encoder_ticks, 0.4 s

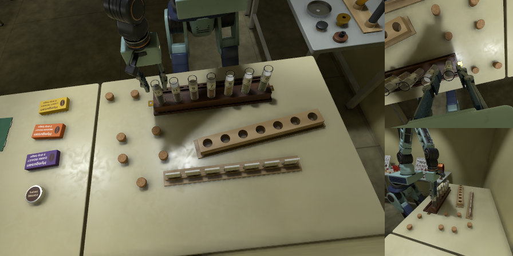R joints 22 25 -7 116 5 39 -33, 405 -203 149, 0 0 -100, 0 -100 0, 46. Torso joints 343. Base. Camera 868 -79 728, -44 -3 -90, 10 99 -8
2303,2331,1967,3373,2104,2493,1676,46,343,0,0,2048

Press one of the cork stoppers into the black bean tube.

2311,2283,1959,3351,2094,2563,1669,52,343,0,0,2048
